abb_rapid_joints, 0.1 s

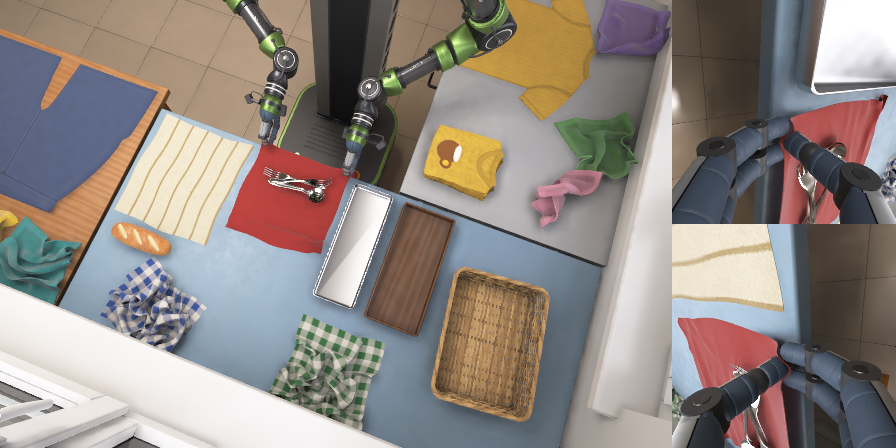R joints -59 -36 109 -86 -57 -77, 336 -114 30, 61 0 -79, -79 0 -61, 0, tips 0 -5 142, 12 6 145, -12 5 144. L joints -49 -40 110 -92 -48 -73, 335 151 29, 62 0 -79, 79 0 62, 0, tips 0 7 146, 12 -5 148, -12 -4 147. Torso joints 655. Base. Camera 784 273 1268, -22 -7 -97, -36 93 1
T_ROB_R: MoveAbsJ [-58.9,-36.2,108.7,-86.5,-56.8,-76.8], vmax, fine, tool0;
T_ROB_R: g_MoveTo 0.0;
T_ROB_R: Set_thumb [0.0,-5.3,142.1];
T_ROB_R: Set_index [11.5,6.0,145.0];
T_ROB_R: Set_middle [-11.5,5.4,144.5];
T_ROB_L: MoveAbsJ [-48.8,-40.2,109.8,-92.3,-47.6,-73.1], vmax, fine, tool0;
T_ROB_L: g_MoveTo 0.0;
T_ROB_L: Set_thumb [0.0,7.3,146.1];
T_ROB_L: Set_index [11.5,-4.5,148.0];
T_ROB_L: Set_middle [-11.5,-4.1,147.4];
Set_torso [655.3];
Set_base [0.0,0.0,0.0];

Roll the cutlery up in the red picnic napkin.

T_ROB_R: MoveAbsJ [-58.0,-36.4,109.7,-86.2,-56.1,-77.8], vmax, fine, tool0;
T_ROB_R: Set_thumb [0.0,3.0,138.1];
T_ROB_R: Set_index [11.5,-2.9,140.9];
T_ROB_R: Set_middle [-11.5,-1.2,141.3];
T_ROB_L: MoveAbsJ [-47.7,-40.4,110.8,-92.0,-46.7,-74.2], vmax, fine, tool0;
T_ROB_L: g_MoveTo 0.2;
T_ROB_L: Set_thumb [0.0,-8.2,138.6];
T_ROB_L: Set_index [11.5,9.0,141.5];
T_ROB_L: Set_middle [-11.5,8.3,141.5];
